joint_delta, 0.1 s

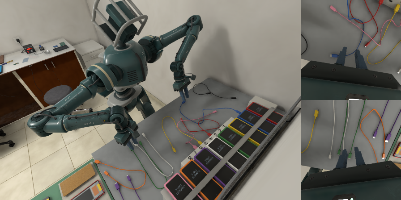R joints 49 89 -52 135 82 -81 39, 332 -328 119, 17 3 -99, 14 -99 -1, 23. L joints 122 32 -127 132 75 -58 94, 385 112 120, 34 -5 -94, -13 -99 0, 27. Torso joints 381. Base. Camera 697 -558 766, -51 55 -66, 79 60 -10

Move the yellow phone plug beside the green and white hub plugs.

R500501500500501501500500 L500500500501500499501500 B497473452
